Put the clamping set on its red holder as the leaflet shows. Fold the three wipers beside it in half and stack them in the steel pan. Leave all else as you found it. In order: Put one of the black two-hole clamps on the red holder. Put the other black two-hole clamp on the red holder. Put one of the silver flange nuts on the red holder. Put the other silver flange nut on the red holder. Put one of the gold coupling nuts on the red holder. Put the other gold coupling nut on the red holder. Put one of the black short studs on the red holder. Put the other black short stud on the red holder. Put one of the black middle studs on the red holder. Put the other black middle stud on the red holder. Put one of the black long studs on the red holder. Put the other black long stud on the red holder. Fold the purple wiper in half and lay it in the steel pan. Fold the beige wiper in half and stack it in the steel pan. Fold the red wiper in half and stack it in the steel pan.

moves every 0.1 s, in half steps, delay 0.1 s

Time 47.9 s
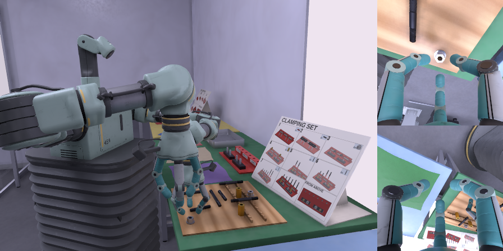C511 R492569395500600500491500600040t500471647i524514647m476514647e427520369 L498608450500600500588500452039t500528646i524486647m476486647e515557518

L498504504
L498512504
L496520503
L497526501
L497528501
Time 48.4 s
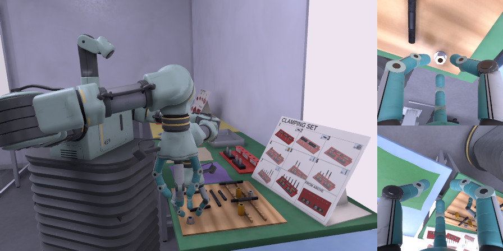C511 R492569395500600500491500600040t500471647i524514647m476514647e427520369 L498610450500600500588500452039t500528646i524486647m476486647e515558518

L499530502
L499524502
L499518502
hold
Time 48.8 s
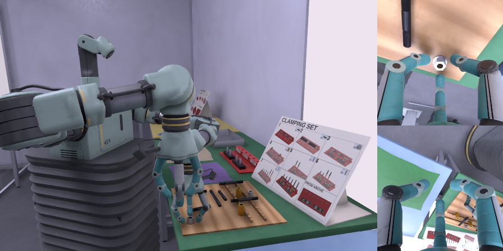C511 R492569395500600500491500600040t500471647i524514647m476514647e427520369 L498615450500600500588500452039t500528646i524486647m476486647e514561518

hold
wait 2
Lt500492500i493504500m507504500
Lt500489500i490506500m510506500
Lt500489500i490506500m511506500
